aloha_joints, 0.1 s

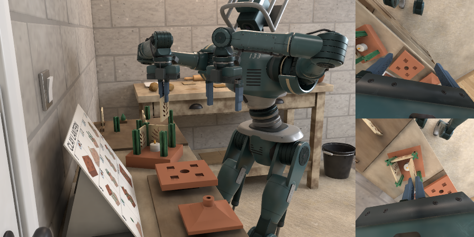R joints 101 27 -83 94 101 -102 35, 454 -84 239, 0 0 -100, -56 83 0, 6. L joints 112 43 -92 110 -71 96 -113, 405 160 246, 0 0 -100, 0 100 0, 110. Torso joints 392. Base. Camera 1225 907 479, -62 -74 -24, -76 65 -3
[1.949, 0.755, -1.614, 1.920, -1.237, 1.680, -1.964, 1.00, 1.761, 0.465, -1.443, 1.638, 1.758, -1.773, 0.606, 0.05, 0.392, 0.000, 0.000, 0.000]

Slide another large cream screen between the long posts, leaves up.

[1.950, 0.754, -1.612, 1.919, -1.236, 1.681, -1.964, 1.00, 1.750, 0.439, -1.457, 1.636, 1.747, -1.747, 0.624, 0.05, 0.392, 0.000, 0.000, 0.000]
